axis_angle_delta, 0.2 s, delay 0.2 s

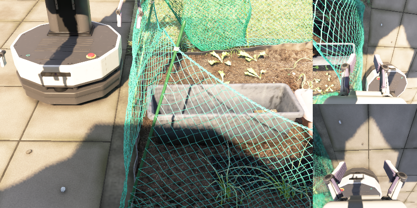R 642 -105 467, 0 0 -100, 0 -100 0, 96. L 584 379 603, 16 -9 -98, 3 -99 10, 50. Camera 1712 480 1081, -81 -1 -58, -1 100 1

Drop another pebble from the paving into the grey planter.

right position: 0.0 0.0 0.0; rotation: 0.95 -0.32 0.02 0.1
left position: 5.2 -6.4 -6.8; rotation: 0.05 -0.99 0.12 7.4
